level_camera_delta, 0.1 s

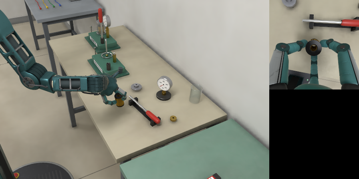R -77 799 990, 39 87 31, 20 25 -95, 35, tips 0 -27 152, 22 13 152, -21 12 152. Base. Camera 896, 0 60 80, 100 0 0

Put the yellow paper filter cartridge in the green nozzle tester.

R491476544500500500485t500507498i491494497m508496497
